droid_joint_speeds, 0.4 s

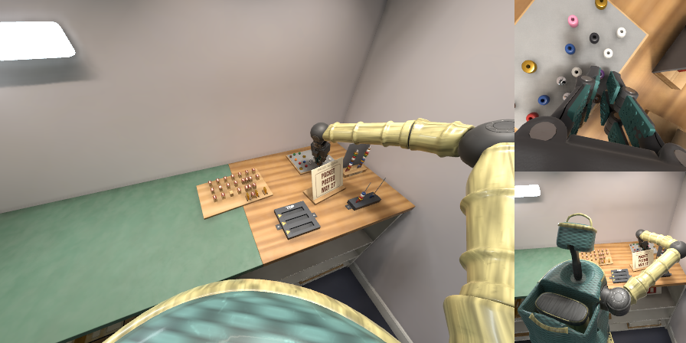R joints 104 32 58 85 79 68 -83, 924 -236 61, 31 -26 -91, -65 -76 0, 13. Torso joints 665. Base. Camera 133 11 669, 72 10 -68, 14 -99 0

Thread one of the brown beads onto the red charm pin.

[0.24, 0.09, 0.11, 0.09, 0.15, 0.13, -0.35, 0.90, -0.002, 0.000, 0.000, 0.000]
